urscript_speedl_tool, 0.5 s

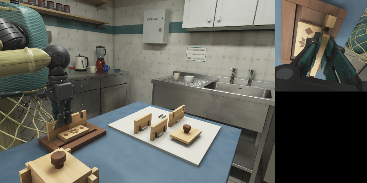R -268 270 562, 2 100 2, -82 0 57, 11. Base. Camera 349, 1 25 97, 100 -4 0

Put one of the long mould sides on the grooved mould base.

speedl(in_tool([-0.003, 0.001, 0.018, 0.00, 0.05, 0.00]), a=5)
rq_move(255)
set_base([0.000, 0.000, 0.000])
